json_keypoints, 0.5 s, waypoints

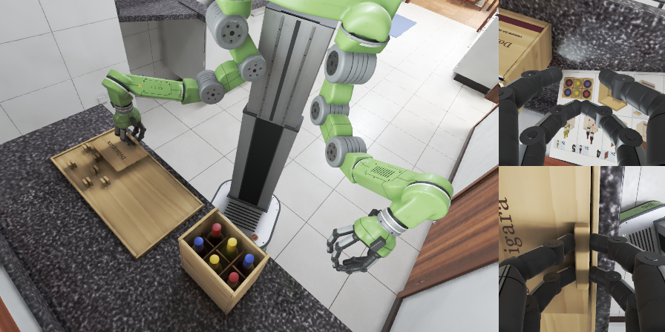R 308 -467 64, 0 0 -100, -93 36 0, 8, tips 19 -11 146, 18 13 146, -18 12 146, -18 -12 146. L 562 336 255, 36 -30 -88, 21 95 -24, 33, tips 18 23 147, 18 -26 147, -18 -5 147, -18 4 146. Base. Camera 890 113 874, -63 -11 -77, -34 93 15
{"right": {"points": [307.2, -466.9, 183.7, 320.4, -471.9, 63.7, 294.8, -461.9, 63.6], "thumb": [18.5, -11.0, 146.1], "index": [18.4, 12.6, 146.0], "middle": [-18.4, 11.8, 145.9], "ring": [-18.4, -11.7, 146.0]}, "left": {"points": [518.5, 372.0, 361.0, 567.2, 361.0, 248.7, 555.9, 310.4, 261.4], "thumb": [18.2, 23.1, 146.5], "index": [18.4, -26.4, 146.9], "middle": [-18.4, -5.0, 146.6], "ring": [-18.4, 4.4, 146.4]}, "base": [0.0, 0.0, 0.000]}

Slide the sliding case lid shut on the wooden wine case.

{"right": {"points": [363.6, -446.5, 283.7, 373.3, -449.9, 163.7, 354.6, -442.7, 163.6], "thumb": [18.6, 12.2, 133.3], "index": [18.4, -20.7, 126.4], "middle": [-18.4, -21.1, 125.6], "ring": [-18.4, 20.8, 126.3]}, "left": {"points": [518.1, 372.5, 361.2, 566.8, 361.6, 248.9, 555.4, 310.7, 261.7], "thumb": [18.2, 23.9, 146.7], "index": [18.4, -26.3, 147.0], "middle": [-18.4, 29.2, 123.2], "ring": [-18.4, -29.2, 122.7]}, "base": [-0.5, 0.2, 0.000]}
